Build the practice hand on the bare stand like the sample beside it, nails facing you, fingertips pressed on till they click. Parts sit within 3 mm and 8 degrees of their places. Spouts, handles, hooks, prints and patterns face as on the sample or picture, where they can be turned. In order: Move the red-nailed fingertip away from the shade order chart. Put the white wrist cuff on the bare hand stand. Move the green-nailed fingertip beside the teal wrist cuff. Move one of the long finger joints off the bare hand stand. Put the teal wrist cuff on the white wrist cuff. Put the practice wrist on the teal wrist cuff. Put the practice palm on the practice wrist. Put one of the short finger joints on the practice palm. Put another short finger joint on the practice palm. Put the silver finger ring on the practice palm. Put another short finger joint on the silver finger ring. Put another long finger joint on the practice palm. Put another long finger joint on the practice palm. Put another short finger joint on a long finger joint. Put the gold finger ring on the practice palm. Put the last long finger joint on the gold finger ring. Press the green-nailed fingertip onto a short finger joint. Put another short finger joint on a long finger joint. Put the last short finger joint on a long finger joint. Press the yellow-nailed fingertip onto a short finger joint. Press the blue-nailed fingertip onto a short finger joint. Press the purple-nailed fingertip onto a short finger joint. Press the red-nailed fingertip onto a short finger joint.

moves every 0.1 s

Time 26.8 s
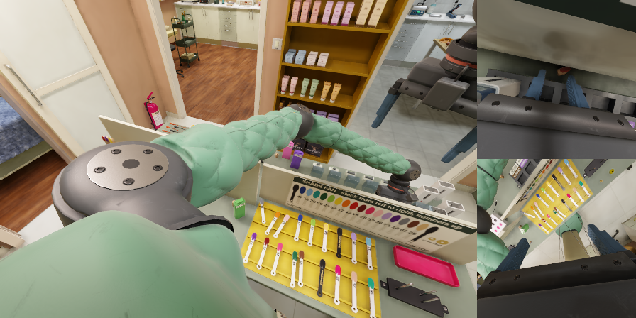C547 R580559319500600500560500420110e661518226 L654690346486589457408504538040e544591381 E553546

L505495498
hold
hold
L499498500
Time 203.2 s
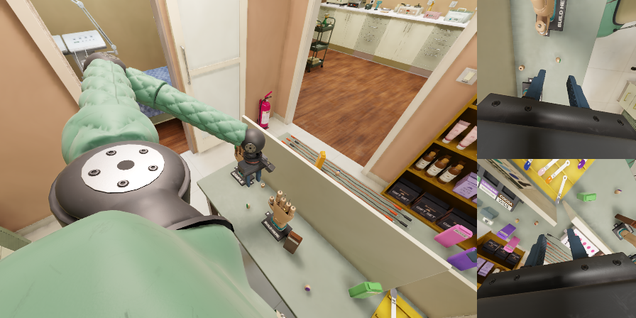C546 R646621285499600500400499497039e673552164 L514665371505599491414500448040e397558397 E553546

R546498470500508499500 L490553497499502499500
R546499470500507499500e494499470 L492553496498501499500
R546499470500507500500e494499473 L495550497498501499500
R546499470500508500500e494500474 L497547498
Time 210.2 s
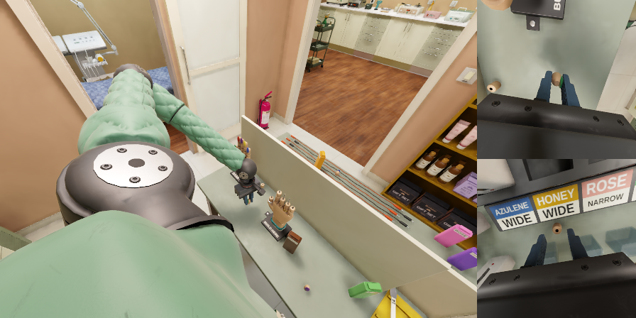C546 R771701208500600500440500580039e666590162 L511698371507599488414500450018e410568403 E553546

L502444498500497500500
L506444496500497500500
L510444495499497500500
L515447493499497500500
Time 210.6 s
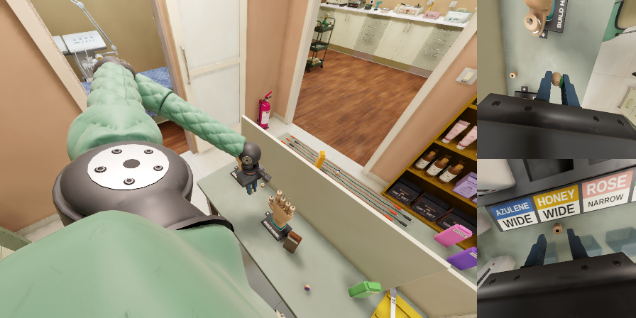C546 R772701208500600500440500580039e667590163 L515674370508599488416500446018e401561399 E553546

L522449491500497500500e511493506
L531459487500497501500
L540473484500497500500
L537494484500497500500
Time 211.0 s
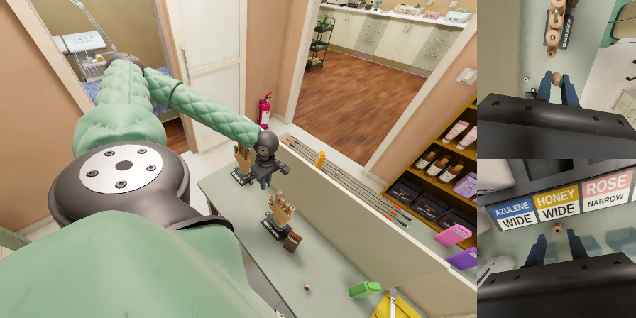C546 R772702208499600500440500580039e667590163 L529660364508599489419500442018e409560403 E553546

L528512488500497500500
L516521492
L505521496
L499514499
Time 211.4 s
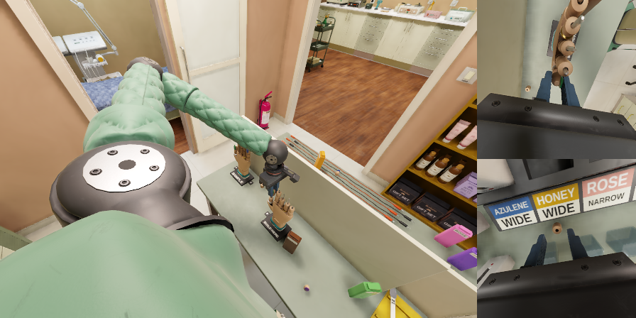C546 R771702208499600500440500580039e666590162 L535668361508599489420500440018e420565407 E553546

L497506499
hold
hold
hold
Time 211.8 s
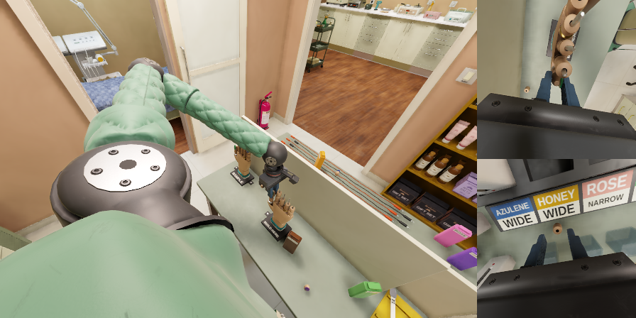C546 R771701208500600500440500580039e666590162 L535669361508599489420500440018e421565408 E553546

R498504500 L499502501500501500500
R498510499 L497506500500502500500e509500503
R498514499 L497507500500502500500
R498515499 L499506500
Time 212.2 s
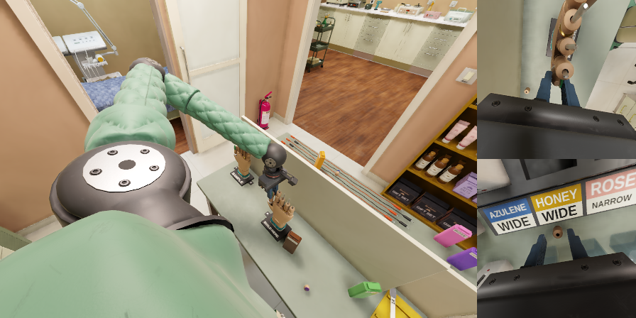C546 R771707208499600500440499580039e666593165 L534672362508599489418500442018e422565408 E553546

R497514500 L499507500
R497510499 L499509499
R498505499 L499510498
L500511498
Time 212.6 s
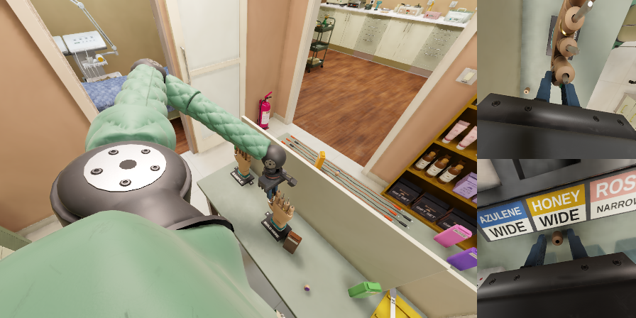C546 R771712208499600500440500580039e665597170 L535674362507599490419500442018e423566408 E553546

L500512497
L500512497
hold
hold
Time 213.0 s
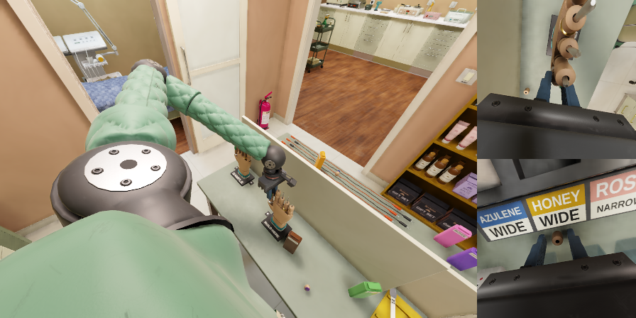C546 R772712208500600500440500580039e665598171 L535675363508599489418500442018e423566409 E553546

hold
hold
L501506495
L501502495
L500498496
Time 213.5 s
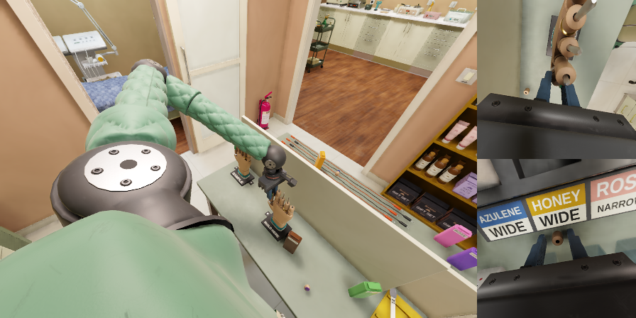C546 R772712208499600500440500580039e665598171 L535674363508599489418500442018e423566408 E553546

L500495497
L499495497
hold
hold
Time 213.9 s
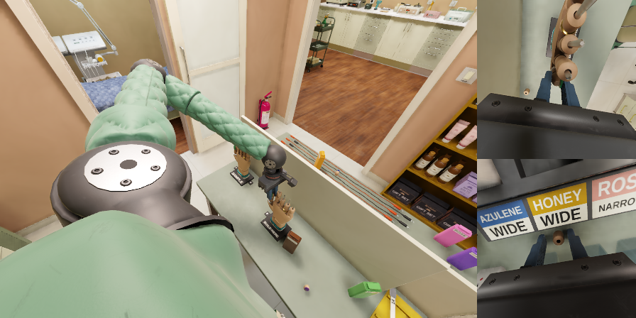C546 R771711207499600500439500580039e665597169 L534673361507599489419500442018e422566408 E553546

hold
hold
hold
L499501501500501499500
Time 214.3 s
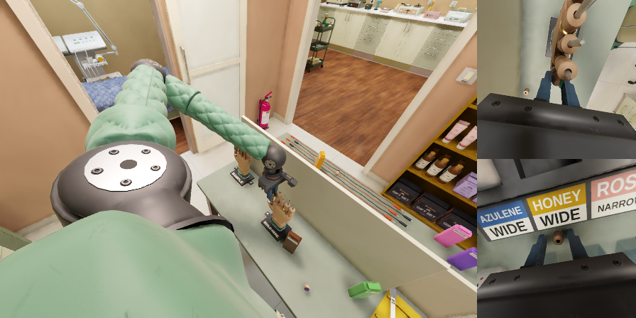C546 R771711207499600500440500580039e665597169 L534673361507599489419500442018e422566408 E553546

L499502501
L499501500500501500500
hold
hold
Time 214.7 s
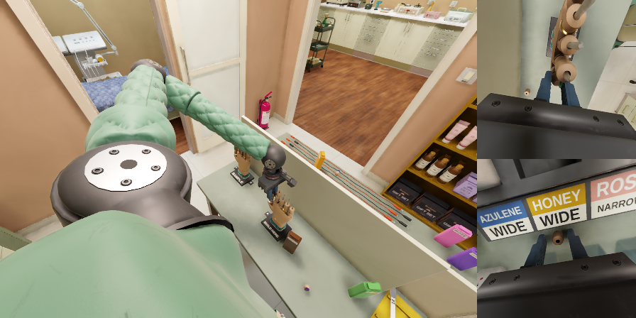C546 R771711207499600500440500580039e665597169 L535674362508599489418500443018e422566408 E553546

L499500499
hold
R498497500500500499461 L499500499500500500522
hold
hold
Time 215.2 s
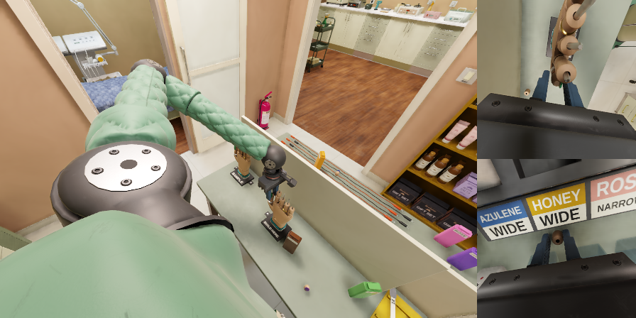C546 R771711208500600500440500580018e665597169 L535674362508599489418500443037e422566408 E553546

hold
hold
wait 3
L499494499
L499484499
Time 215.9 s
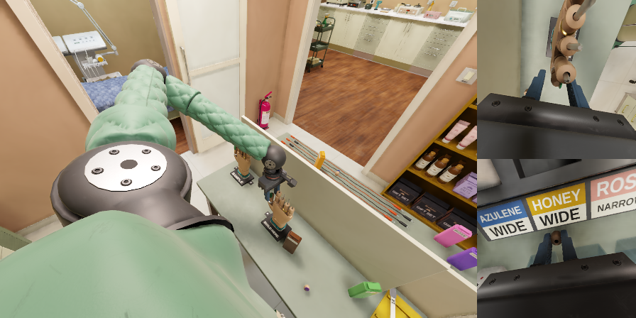C546 R771711208500600500440500580018e665597168 L534674362508599489418500443040e422566408 E553546

L499471500
L499457500
L499448500e493483499
L499443500
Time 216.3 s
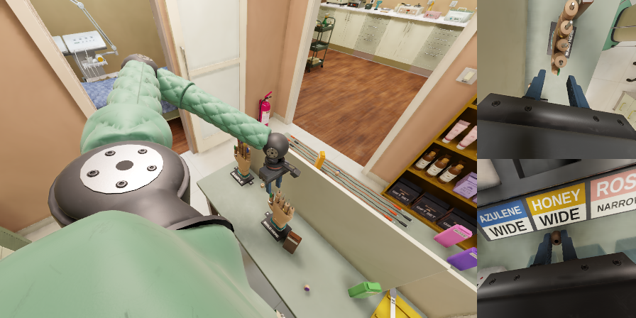C546 R771711208500600500440500580018e665597168 L535657362508599489418500443040e417561407 E553546

R498493499 L499443500
R498484500 L499442499
R498470500500499500500 L499443499
R496457500500496500500 L499443499
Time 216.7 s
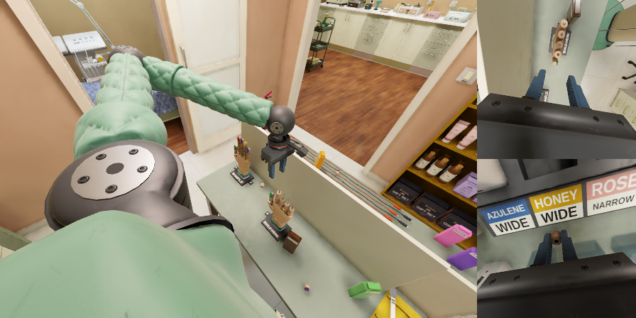C546 R771705208500600500439500579018e666592163 L534632362508599489418500443040e411555405 E553546

R493447503500493500500e506469482 L499442500499499500500
R489444505500492501500 L499442499499497500500
R484444509500492501500 L500442500499494499500
R479447512500492501500 L500443501499491499500
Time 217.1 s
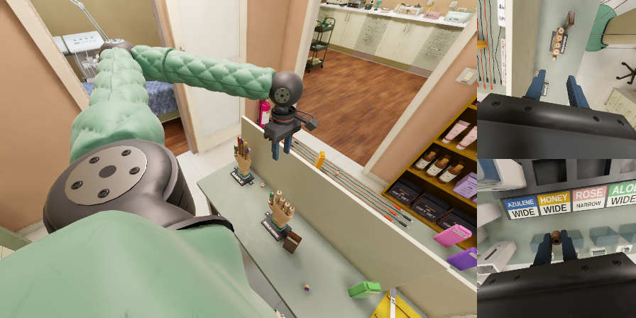C546 R768686210500600500432500573018e667577150 L535611362508599489419500441040e408551403 E553546

R475448516500492500500 L500442501498490499500e503487501
R471451517500492500500 L500442500498490499500e506484502
R467456519500492501500 L500441501498489499500
R464459521501492501500 L499442501499489499500
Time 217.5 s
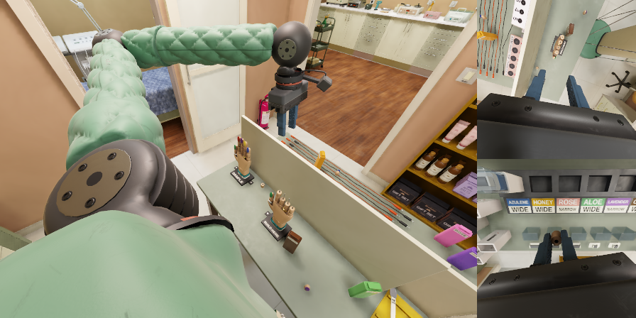C546 R756662217501600500423501563018e665566137 L535582362512598488431500428040e407544403 E553546

R461463523500492501500e498485492 L499443501499490498500
R459465525500492501500e499486495 L500442501499490498500
R458469526500492501500e499489497 L500443502498489499500
R456473527500492501500e501493501 L500443502498489499500
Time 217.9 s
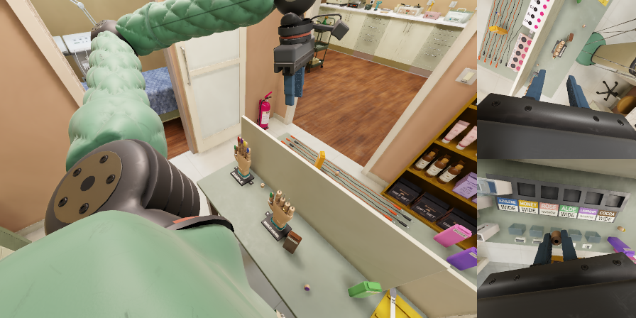C546 R739648228500600500416500554018e663560131 L536558363517598489443500418040e410539404 E553546

R456474527500492500500e502493503 L500443502499490498500
R453477528500491500500e502496504 L500442502499490498500
R453478528500492501500e503497507 L499443503499490498500
R452480529500492501500e505496511 L499441505499489498500
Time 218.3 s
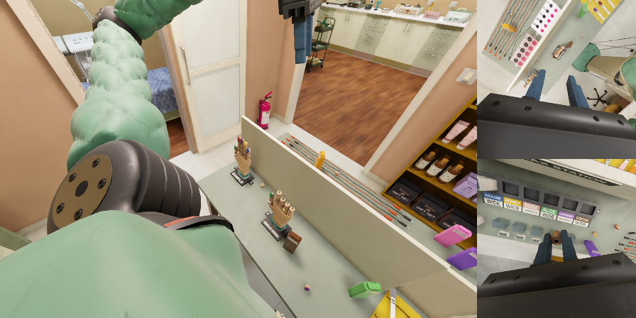C546 R720639239501600500410501543018e662557129 L536534364521597490456500410040e414532405 E553546

R452483529501492501500e505497511 L499448508499490499500
R452484528500492500500e506496513 L499458512500492499500
R452484529500492500500 L499472521500493499500
R452486529500492501500 L498489533500492498500
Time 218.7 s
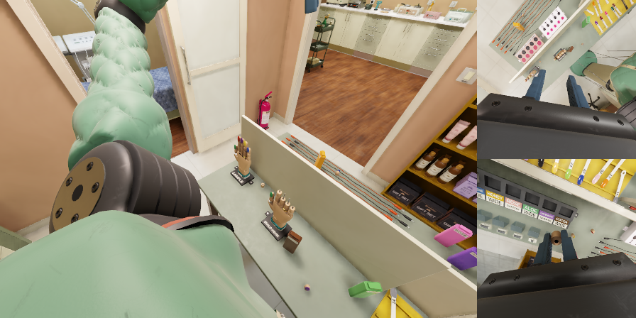C546 R700631252501600500405501532018e663553132 L536515370524597492468500405040e418526405 E553546

R451486530500492501500 L498499545499491498500
R451489529500492500500 L497506552499491498500
R451490529500491500500e510496528 L497513550500490498500
R451490529500491501500 L498521540501491498500
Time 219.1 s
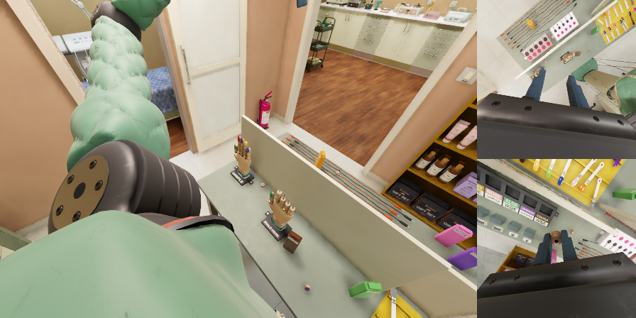C546 R679627264501600500402501519018e667552139 L536517390527596494482499402040e413531404 E553546

R452491528500492501500 L499530525501492499500
R451493528501492501500 L500541510500491499500
R452493527501492500500 L500548500500490498500
R453494527500492500500e509498541 L500552497501490498500e483514493
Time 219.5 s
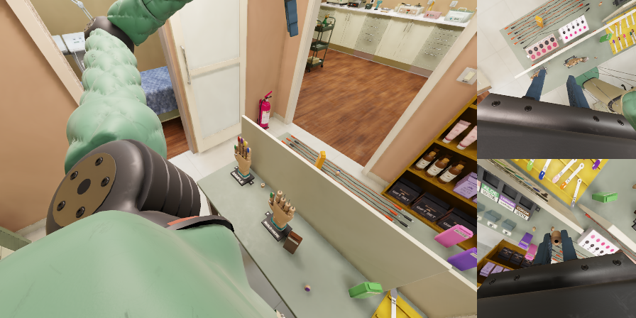C546 R658624277500600500400500507018e670552151 L536535397530595498495499400040e406539401 E553546

R452494527500492500500e509497544 L500553498501490498500e483513493
R451495528500492501500e508500546 L500555499500489498500e486514494
R451496529500492501500e506502548 L500557499500489498500e486513493
R452496529500492500500 L500555499501490498500
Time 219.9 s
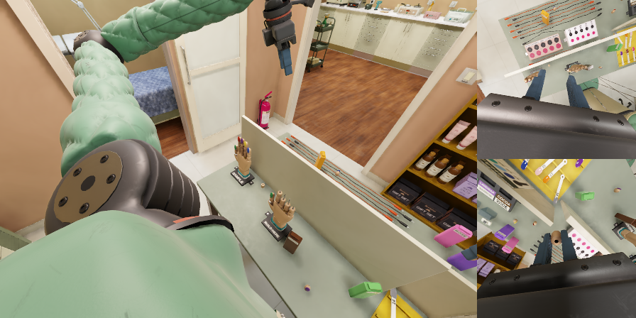C546 R638623290500600500400500495018e674551169 L536560398532595503511500401040e398545397 E553546

R451496529501492500500 L500555498501490497500
R452497528501492500500 L500555498500490498500
R451498527500492500500e499501555 L500555498500489498500e500505500
R452498527500492501500e496500556 L500553499501489498500e497506498
